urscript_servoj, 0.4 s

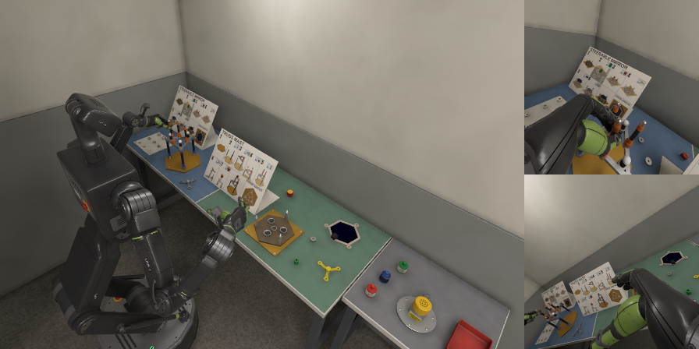R joints -14 39 73 122 -66 91 -132, 277 -381 376, 23 92 -31, 97 -25 0, 96, tips 15 -12 123, 21 106 124, 4 106 125, -13 107 122, -28 104 102. L joints 12 32 21 120 31 -78 70, 515 398 260, 64 -46 -62, -58 -81 0, 6, tips 15 -34 124, 24 -54 125, 6 -56 126, -10 -43 57, -22 -41 52. Torso joints 439. Base. Camera -196 -995 1141, 57 54 -63, 71 -70 4
servoj([-0.2499, 0.6825, 1.2673, 2.1309, -1.1590, 1.5839, -2.3085]) # right
rq_move(0) # right
set_thumb([0.015, -0.012, 0.123]) # right
set_index([0.021, 0.106, 0.124]) # right
set_middle([0.004, 0.106, 0.125]) # right
set_ring([-0.013, 0.107, 0.122]) # right
set_little([-0.028, 0.104, 0.102]) # right
servoj([0.2112, 0.5666, 0.3700, 2.0899, 0.5368, -1.3562, 1.2288]) # left
rq_move(238) # left
set_thumb([0.015, -0.034, 0.124]) # left
set_index([0.024, -0.054, 0.125]) # left
set_middle([0.006, -0.056, 0.126]) # left
set_ring([-0.010, -0.043, 0.057]) # left
set_little([-0.022, -0.041, 0.052]) # left
set_torso([0.439])
set_base([0.000, 0.000, 0.0000])

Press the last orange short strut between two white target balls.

servoj([0.1907, 0.5502, 0.3695, 2.0840, 0.5299, -1.3281, 1.2194]) # left
rq_move(255) # left
set_thumb([0.016, -0.042, 0.122]) # left
set_index([0.023, -0.051, 0.124]) # left
set_middle([0.006, -0.052, 0.124]) # left
set_little([-0.021, -0.041, 0.052]) # left
set_base([0.000, 0.000, -0.0001])
